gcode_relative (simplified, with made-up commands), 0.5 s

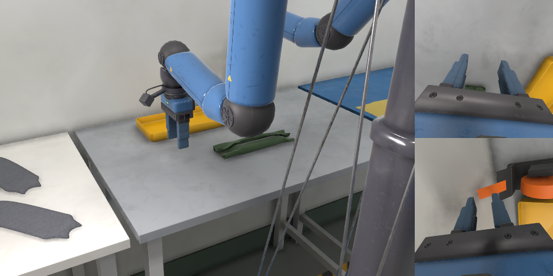R 725 -171 158, 50 -5 -87, -86 8 -50, 30. L 411 214 80, 0 0 -100, 100 -3 0, 56. Base. Camera -506 643 574, 78 -44 -44, -49 -87 0

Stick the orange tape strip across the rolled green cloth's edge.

T1 G91 G1 X18.1 Y-2.5 Z-30.0 A0.0 B0.0 C1.0 S30.3
